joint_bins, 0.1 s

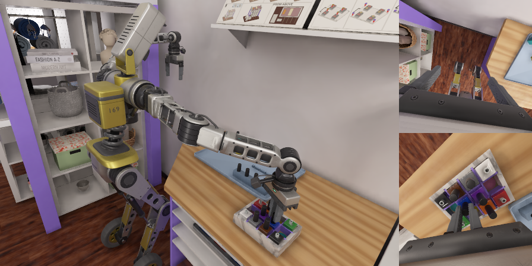R joints 89 106 -101 51 -82 81 -30, 131 -761 77, 0 0 -100, 44 90 0, 16. L joints 128 30 -98 97 -56 97 -114, 391 101 334, 0 0 -100, 0 -100 0, 110. Torso joints 378. Base. Camera -453 -981 628, 64 64 -43, 72 -69 5

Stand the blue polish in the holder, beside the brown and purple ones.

128 128 128 128 128 128 128 71 128 128 128 128 128 128 128 255 128 128 128 128
